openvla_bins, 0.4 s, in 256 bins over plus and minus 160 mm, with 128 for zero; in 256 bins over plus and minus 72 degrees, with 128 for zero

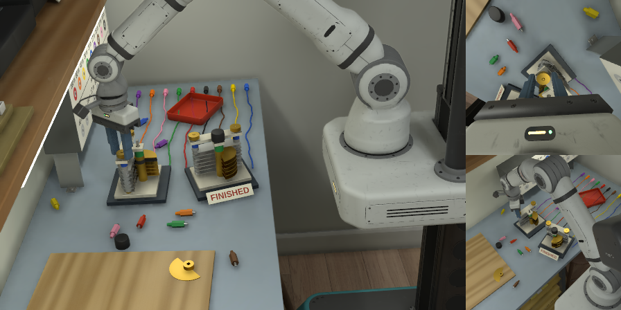R -259 -9 1556, 7 85 52, -79 -27 55, 33. Base. Camera 924, -6 -85 -52

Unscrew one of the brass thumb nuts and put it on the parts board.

128 129 128 132 177 158 0 128 128 128
